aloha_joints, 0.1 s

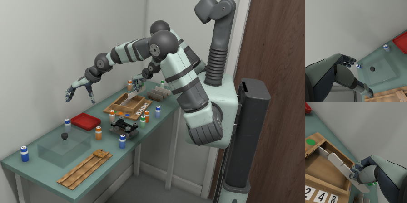R joints 133 6 -51 121 -32 22 -3, 425 -483 111, 3 -10 -100, 88 -48 7, 0, tips 12 34 104, 20 45 105, 5 46 105, -9 35 48. L joints 151 -6 33 93 30 -21 8, 561 29 271, 0 0 -100, -100 0 0, 81, tips 13 10 103, 18 -89 104, 3 -89 105, -11 -90 102. Torso joints 748. Base. Camera 157 1059 825, 10 -89 -45, -99 -15 8
[2.633, -0.099, 0.574, 1.623, 0.521, -0.368, 0.136, 1.00, 0.013, 0.010, 0.103, 0.018, -0.089, 0.104, 0.003, -0.089, 0.105, -0.011, -0.090, 0.102, 2.322, 0.104, -0.894, 2.105, -0.556, 0.392, -0.059, 0.00, 0.012, 0.034, 0.104, 0.020, 0.045, 0.105, 0.005, 0.046, 0.105, -0.009, 0.035, 0.048, 0.748, 0.000, 0.000, 0.000]

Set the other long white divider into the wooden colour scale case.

[2.632, -0.099, 0.574, 1.623, 0.520, -0.367, 0.135, 1.00, 0.013, 0.010, 0.103, 0.018, -0.089, 0.104, 0.003, -0.089, 0.105, -0.011, -0.090, 0.102, 2.315, 0.127, -0.884, 2.075, -0.649, 0.361, -0.217, 0.00, 0.013, 0.045, 0.101, 0.019, 0.040, 0.103, 0.005, 0.041, 0.103, -0.009, 0.035, 0.048, 0.748, 0.000, 0.000, 0.000]
